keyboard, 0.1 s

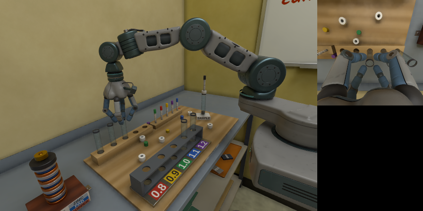R -169 280 601, 0 100 0, -100 0 -8, 34, tips 0 -26 157, 26 0 158, 0 26 158, -27 0 157. Base. Camera 424, -2 36 93, 100 6 0

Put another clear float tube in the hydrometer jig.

> f12 x1
